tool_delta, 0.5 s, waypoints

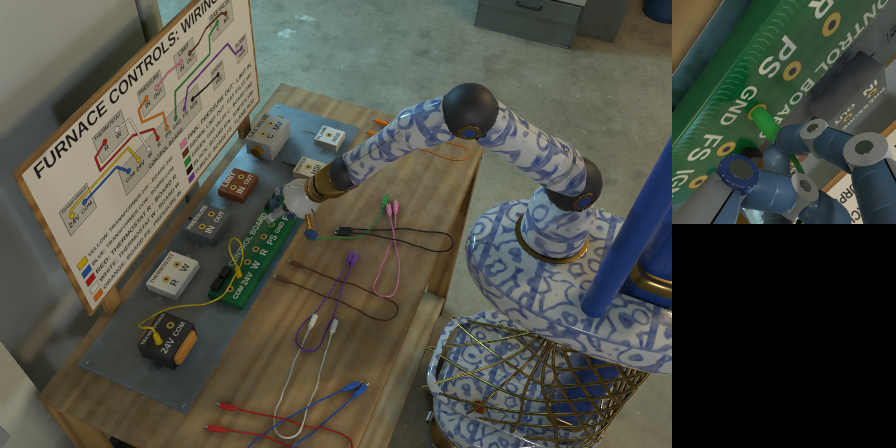R -142 1171 988, -68 72 15, -71 -69 11, 13, tips 0 28 101, 7 -1 142, -7 -2 141. Base. Camera 2071, 1 77 63, 100 -1 0

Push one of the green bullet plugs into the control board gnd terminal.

R500503499500500500495t500500501i507503502m494503502 B500500500
